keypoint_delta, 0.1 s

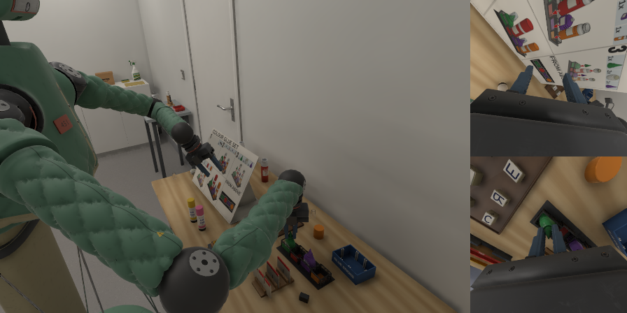R 146 686 769, 1 100 1, 99 0 -12, 15. L -129 575 1056, 50 86 3, 84 -48 -25, 60. Base. Camera 756, -3 44 90, 100 7 0

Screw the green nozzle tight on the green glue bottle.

R500502501518501506481501491 L500500500 B500500500
